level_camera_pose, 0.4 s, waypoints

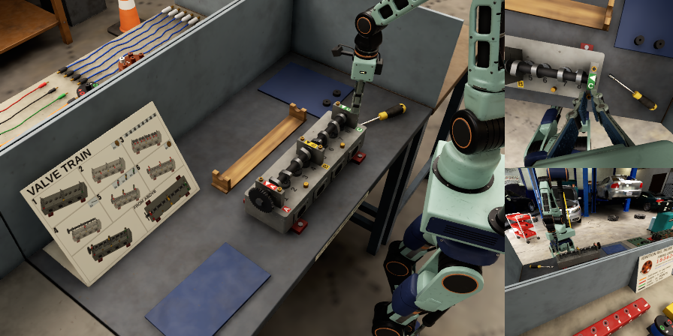R 312 968 1200, -1 100 -1, 21 1 98, 11. Base. Camera 1140, 0 72 70, 100 0 0
R578742550499600499521501598011 B500500500

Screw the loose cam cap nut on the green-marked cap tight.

R578742550501600499470501595024
